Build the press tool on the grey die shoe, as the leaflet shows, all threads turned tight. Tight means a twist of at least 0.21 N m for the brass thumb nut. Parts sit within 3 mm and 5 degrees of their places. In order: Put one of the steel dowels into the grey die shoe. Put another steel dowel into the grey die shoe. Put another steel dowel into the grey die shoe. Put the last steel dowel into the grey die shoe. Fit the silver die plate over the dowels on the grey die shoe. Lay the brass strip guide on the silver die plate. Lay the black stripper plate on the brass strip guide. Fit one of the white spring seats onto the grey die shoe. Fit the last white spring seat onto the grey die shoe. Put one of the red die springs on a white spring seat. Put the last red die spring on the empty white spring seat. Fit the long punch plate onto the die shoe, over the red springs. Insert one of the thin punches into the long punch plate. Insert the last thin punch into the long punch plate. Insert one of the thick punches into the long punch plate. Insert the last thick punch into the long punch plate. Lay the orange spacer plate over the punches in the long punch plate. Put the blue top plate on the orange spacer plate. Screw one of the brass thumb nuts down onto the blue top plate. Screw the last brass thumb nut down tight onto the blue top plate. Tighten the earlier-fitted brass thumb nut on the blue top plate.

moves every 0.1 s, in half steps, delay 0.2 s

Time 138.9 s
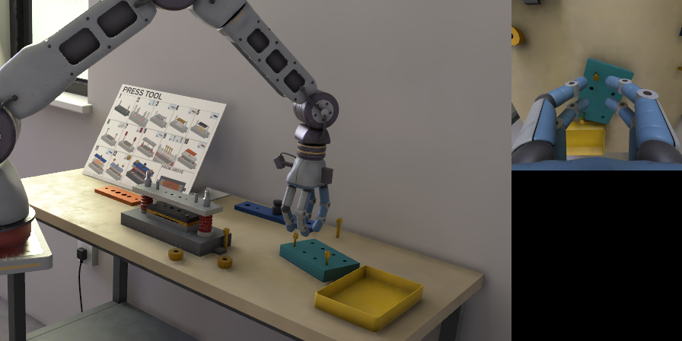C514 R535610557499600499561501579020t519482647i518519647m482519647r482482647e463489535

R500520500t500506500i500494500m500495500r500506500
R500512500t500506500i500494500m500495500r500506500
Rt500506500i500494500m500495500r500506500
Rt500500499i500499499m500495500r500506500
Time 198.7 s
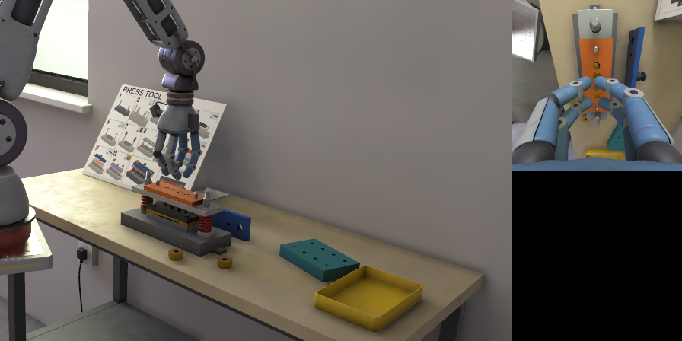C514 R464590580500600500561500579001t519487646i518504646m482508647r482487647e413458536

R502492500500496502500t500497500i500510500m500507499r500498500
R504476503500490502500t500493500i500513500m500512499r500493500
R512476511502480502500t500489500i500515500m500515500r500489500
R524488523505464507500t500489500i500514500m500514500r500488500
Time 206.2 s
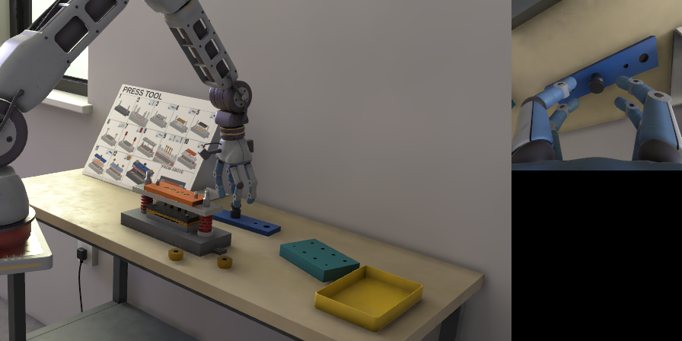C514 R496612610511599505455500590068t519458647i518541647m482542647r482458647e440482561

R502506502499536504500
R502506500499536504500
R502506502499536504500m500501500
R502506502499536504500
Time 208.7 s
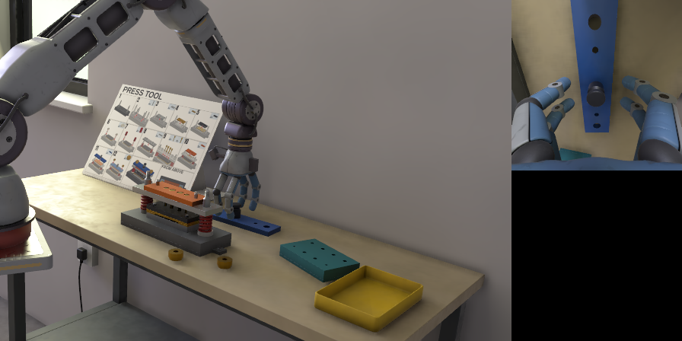C514 R497621610500600499555501584071t519456647i518543647m482544647r482457646e447491566

R500512500t500501500i500499500m500499500r500501500
Rt500504500i500495500m500495500r500505500
R500502500t500498501i500503501m500503501r500497501
Rm500502500
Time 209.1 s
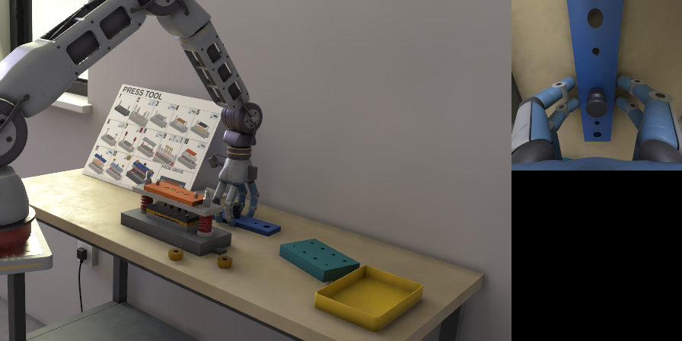C514 R497625610500600499555501584060t519462646i518537646m482537646r482463646e448492567

Ri500504500r500497500
Rt500502500i500498500m500498500r500502500
R500506500t500505500i500495500m500495500r500505500
R500508500i500495500
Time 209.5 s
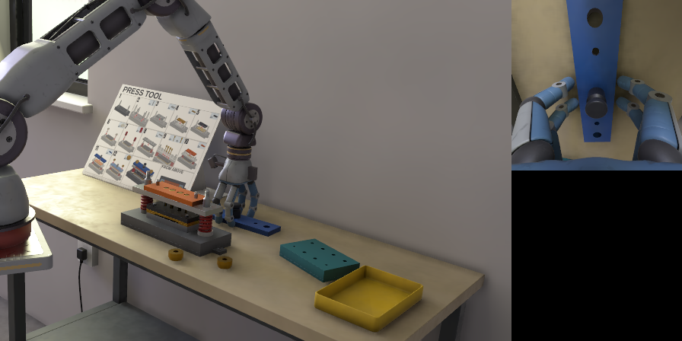C514 R497625610500600499555501584062t519460647i518539647m482539647r482462647e448492567

Rt500505500i500495500m500495500
Rt500506500i500495500m500495500r500505500
Rt500501499i500495500m500495500
Ri500495500m500499500r500505500
Ri500495500r500501500
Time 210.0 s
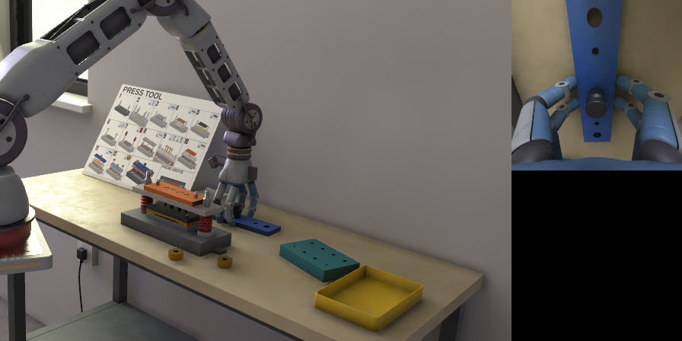C514 R497625610500600499555500584054t519464647i518535647m482534647r482464647e448492567

hold
Rt500506499i500491498m500491498r500509498
Rt500519496i500474493m500473492r500528493
Rt500531490i500459484m500458483r500543484
Rt500533488i500456481m500455480r500546481
R500502498
R498498498
R498492500i500456481r500544482
R500484500
R502472500
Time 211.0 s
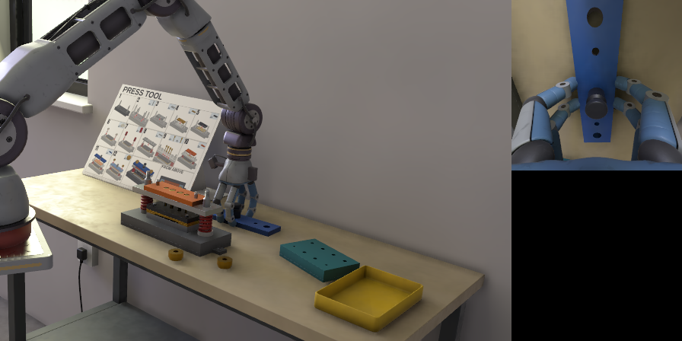C514 R496625610500600499555501584049t519467646i518532646m482532646r482467646e448492567

R500468500
R500466500
R500474500
R500484500
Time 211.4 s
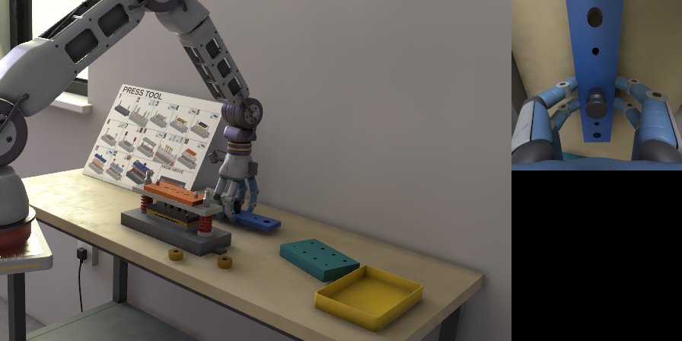C514 R496620610500600499555501584049t519467646i518532646m482532646r482467646e446489565

hold
hold
hold
R495472495500502500500
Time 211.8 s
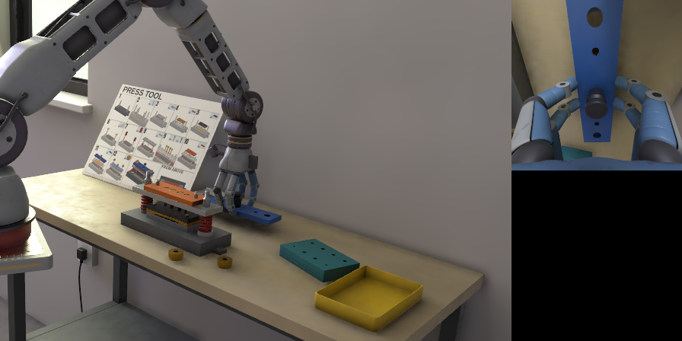C514 R496618610500600499555501584049t519467646i518532646m482532646r482467646e445488565

R488446487
R473428474500504500500
R457428461
R447428451500504500500
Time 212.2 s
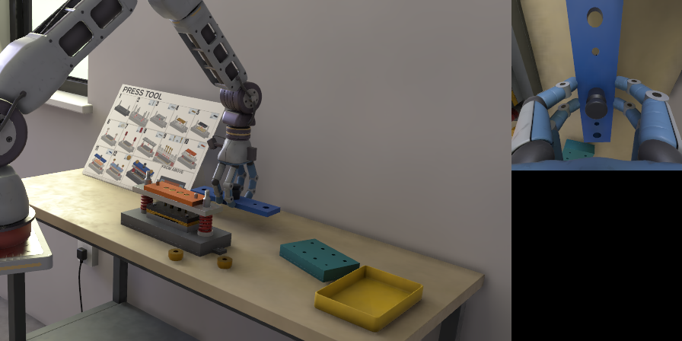C514 R494609607500600499556501583049t519467646i518532646m482532646r482467646e441482561

R442434445500504500500
R438442443500504500500
R437446440500504500500
R435452438498504502500
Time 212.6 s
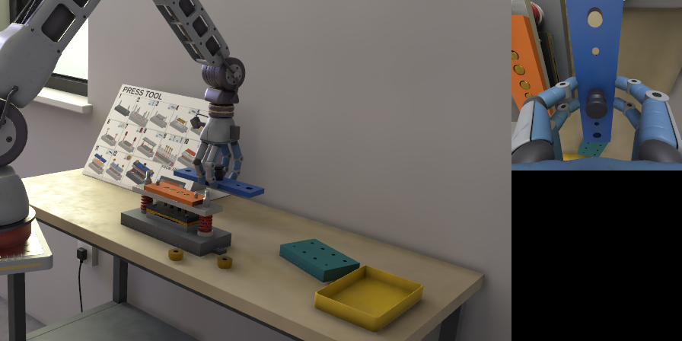C514 R480594595501600500559500581049t519467646i518532646m482532646r482467646e428468550

R433458438498504502500
R436472442
R447486451500502500500
R466506469500502502500
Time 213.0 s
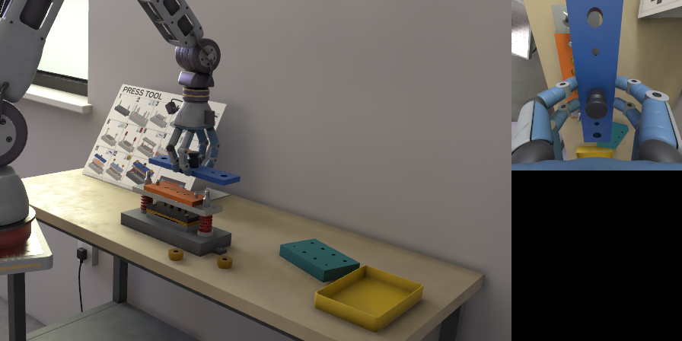C514 R467587582500600500560500580049t519467646i518532646m482532646r482467646e415459538

R484516487
R496514497
hold
hold
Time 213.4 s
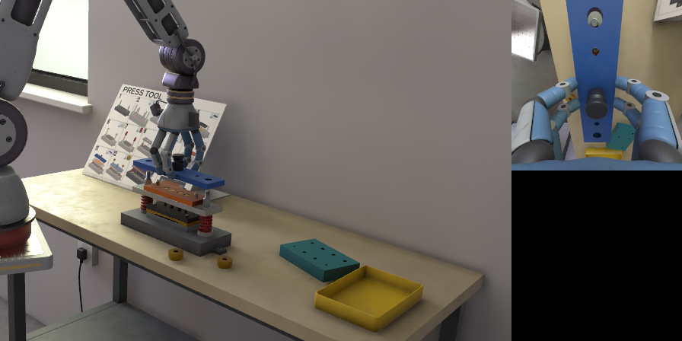C514 R464590579500600499561501579049t519467646i518532646m482532646r482467646e413458536

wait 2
R500504500
R500510502498500498500
R500512502
R500508500
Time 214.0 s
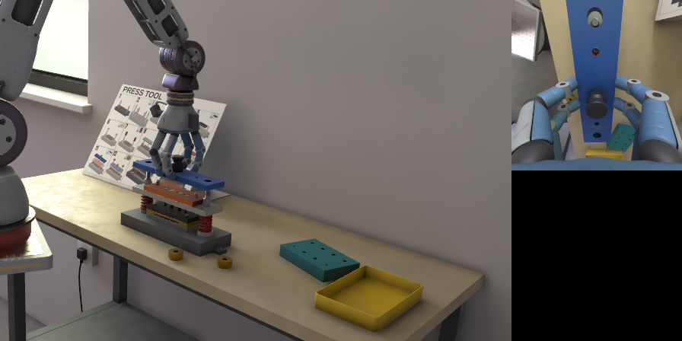C514 R464591580500600499561501579049t519467646i518532646m482532646r482467646e414459537

R500508500
R500510500
R500514500
R500516500
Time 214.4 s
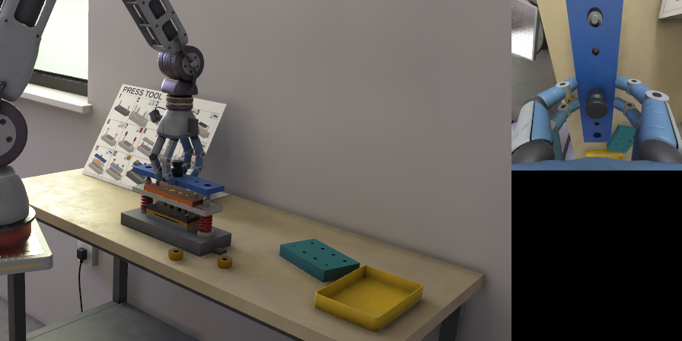C514 R464594580501600499561501579049t519467646i518532646m482532646r482467646e415460538

R500514500
R500512500
R500510500
R500510500
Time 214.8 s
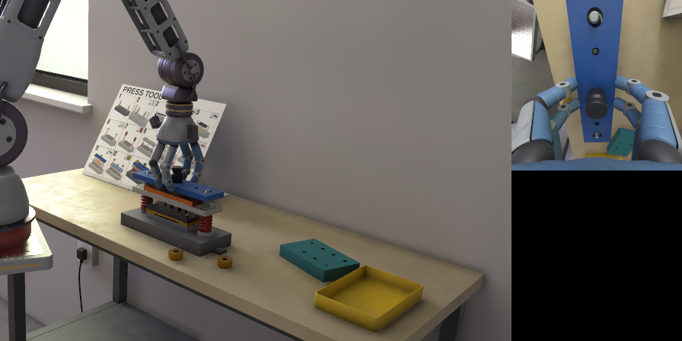C514 R464597580501600499561501579049t519467646i518532646m482532646r482467646e417461540

R500506500
hold
hold
R500500500t500524493i500465488m500465488r500535489
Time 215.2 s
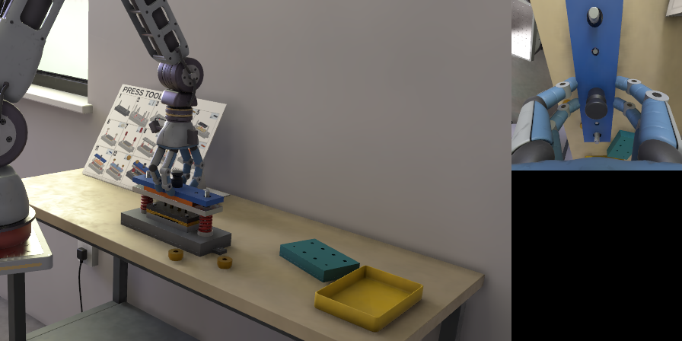C514 R464599580501600499561501579050t519466646i518533646m482532646r482466646e418461541

Rt500508499i500487498m500487498r500512498
Rt500499500i500500501m500500501r500500501
Ri500501500m500501500r500499500
hold
R500498500t500500499i500500499m500500499r500500499
R500488500t500498500i500502500m500502500r500498500
R500480500t500497500i500503500m500503500r500497500
R500484500t500497500
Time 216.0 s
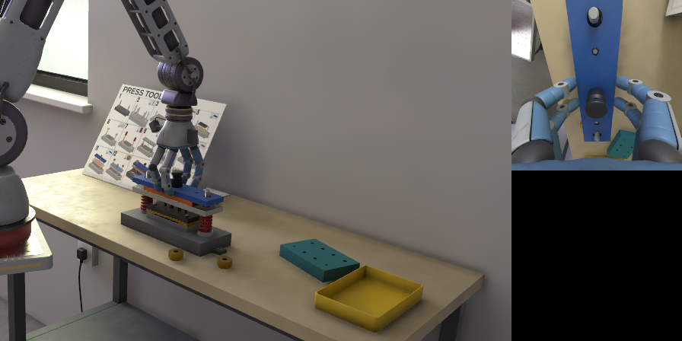C514 R464598580501600499561501579055t519464646i518535646m482535646r482463646e417461540

Ri500503500m500503500
Rt500499500
Rm500502500
R500494498500498500500t499501501i500498501m500498501r500502501
R501472494500486500500t499505501i500495501m500494501r500505501
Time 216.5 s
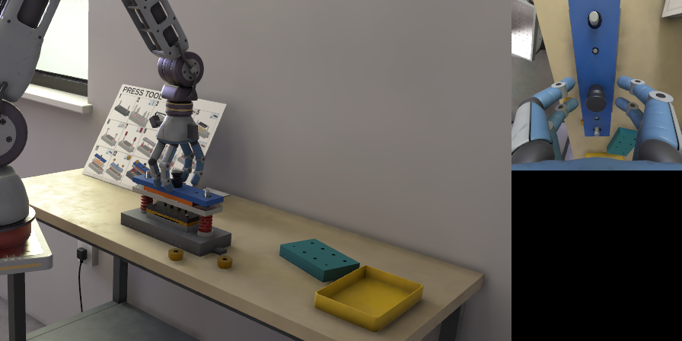C514 R464596580501600499561501579061t519461646i518538646m482538646r482461646e416460539

R503446486500472500500t500508500i500491500m500491500r500509500
R506432460500458500500t500511500i500489500m500489500r500511500
R511438435500448500500t500511500i500488500m500489500r500512500
R513468413500444502500t500504500i500495500m500495500r500505500
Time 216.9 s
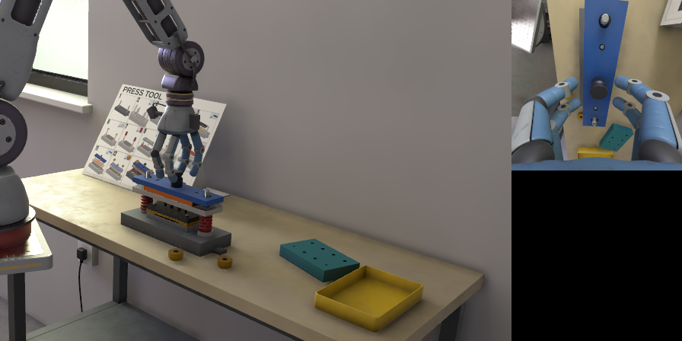C514 R464586576501600499545500589046t518468646i518531647m482530647r482469647e410457533

R515504405500442502500t500504500i500495500m500495500r500505500
R516540409498442500500i500496499m500495499r500504499
R514564421498444500500t500509498i500487496m500487496r500513496
R512584439498444500500t500501500i500499500m500499500r500501500
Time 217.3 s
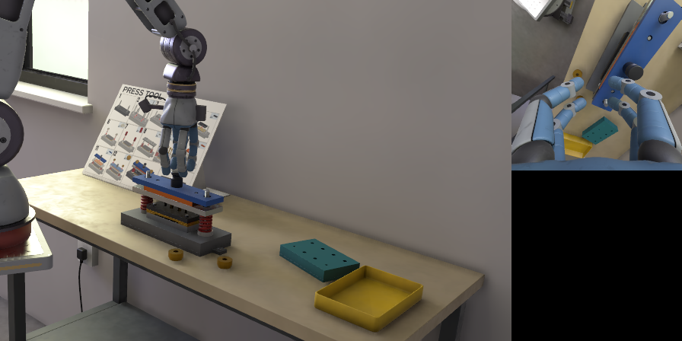C514 R467585557500600500505500600032t518475646i518523647m482523647r482476647e408455524

R509594453498442500500t500503499i500495499m500496499r500505499
R506602469498442500500t500498501i500506502m500506502r500495502
R504600480498446500500i500504501
R502584490498458500500
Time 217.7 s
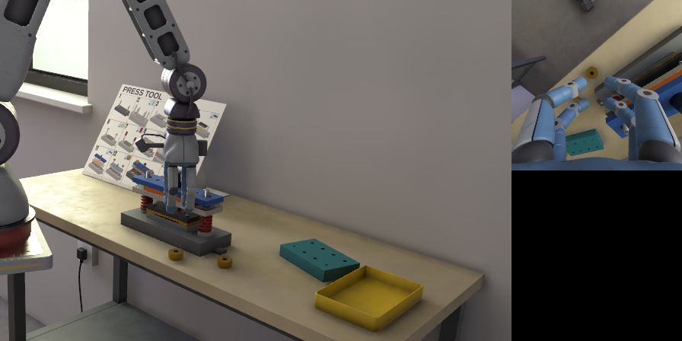C514 R469607546500600500460500592025t518478646i518519646m482519646r482480646e423460528

R501564496500470500500
R500534498500484498500
R500512500
hold
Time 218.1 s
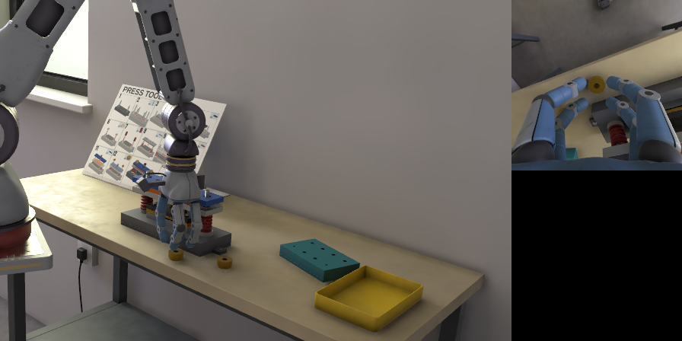C514 R470618545500600500444500583028t518478646i518522646m482522647r482478647e436467532

hold
hold
R498510500t500503500i500497500m500496500r500504500
R496520499t500504500i500496500m500495500r500505500
R498526500t500504500i500496500r500504500
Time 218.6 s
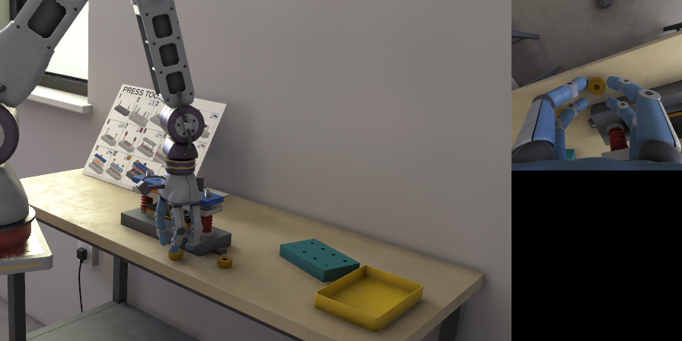C514 R469620545500600500444500583026t518479646i518521646m482521647r482479647e437467532

R498524500t500506498i500491497m500490497r500509497
R500520500t500501500i500499500m500499500r500501500
R500512500t500503500i500496499m500495499r500505499
Rt500498501i500503501m500504501r500497501
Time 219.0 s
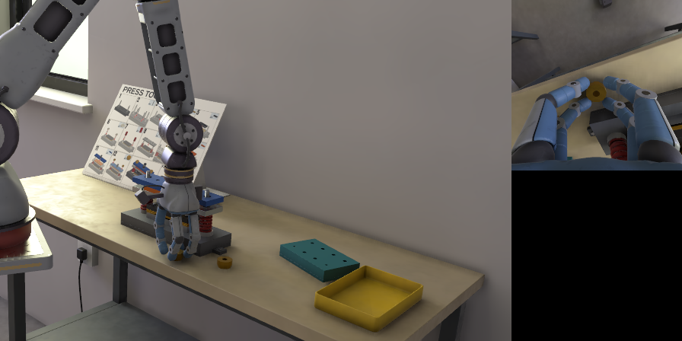C514 R469624545500600500444500583016t518484646i518516645m482514646r482485646e441471534

Rt500499501i500502501
R500502500i500502501
hold
Rt500501501i500500501m500499501r500501501
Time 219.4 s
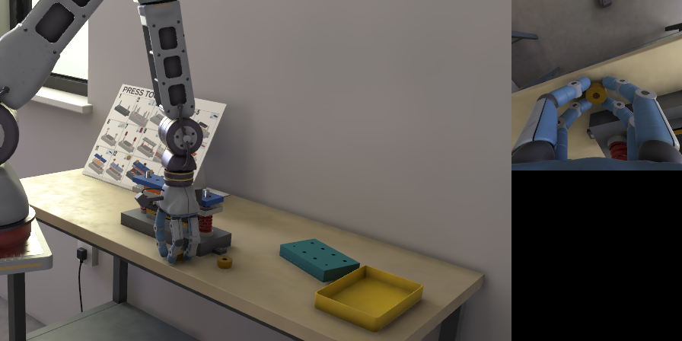C514 R469624545500600500444500583017t518484646i518517646m482517646r482483646e441471534

Rt500504500i500496500m500496500r500504500
R500504500t500505500
Rt500505500i500495500m500495500r500505500
Rt500501500i500499500m500498500r500501500
Rt500503498i500496498m500495498r500504498
Rt500507497i500492496m500490496r500508496
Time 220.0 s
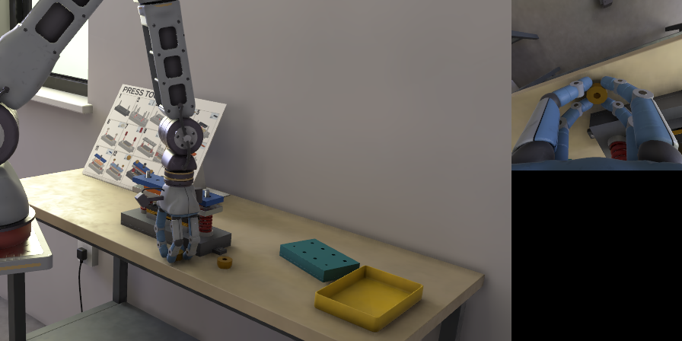C514 R469624545500600499444501583010t518487647i518513646m482514647r482487646e441471534

Rt500509496i500489495m500488495r500512495
R500502500r500510496
Rt500508497m500489496
R500498500i500492497r500508497
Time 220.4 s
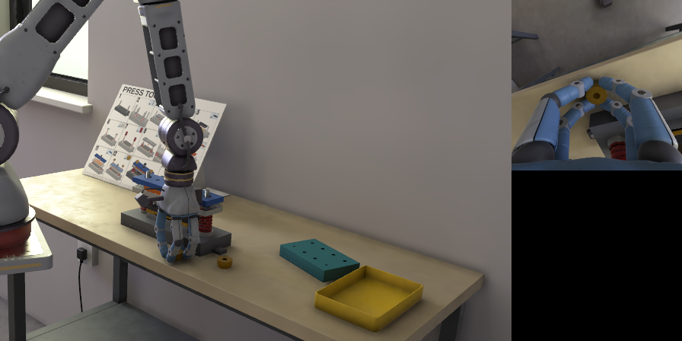C514 R469625545500600499444501583003t519490645i518509644m482509645r482492644e442471534

R500492500
R500482500500498500500
R500458500500484500500
R500434502500466500500
